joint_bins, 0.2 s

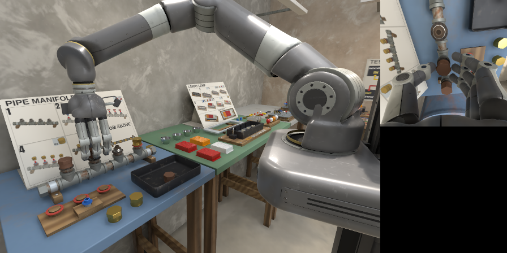R joints 21 50 54 85 -65 78 -137, 663 140 964, 0 0 -100, -91 42 0, 37, tips 0 -31 176, 30 26 177, 0 29 179, -30 26 177. Torso joints 757. Base. Camera 119 510 1199, 45 -85 -27, -88 -47 -1

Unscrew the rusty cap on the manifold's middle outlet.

115 116 101 127 156 117 196 75 128 127 128 128 130 129 128 128 128 128 130 128 128 128 128 128
